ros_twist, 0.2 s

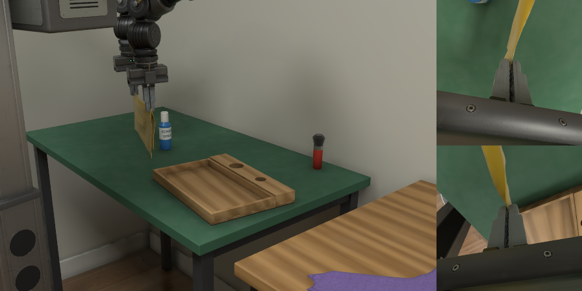R 384 14 188, 2 -2 -100, 87 -49 3, 2. L 497 213 189, 3 -2 -100, -87 49 -3, 3. Base. Camera -605 -1078 553, 73 61 -32, 64 -77 -1

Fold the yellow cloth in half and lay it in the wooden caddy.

right_twist: {linear: {x: -0.062, y: -0.189, z: 0.000}, angular: {x: -0.10, y: -0.19, z: 0.07}}
right_gripper: {position: 0.001}
left_twist: {linear: {x: -0.080, y: -0.182, z: 0.000}, angular: {x: -0.08, y: -0.21, z: 0.07}}
left_gripper: {position: 0.005}
cmd_vel: {linear: {x: 0.000, y: 0.000}, angular: {z: 0.00}}
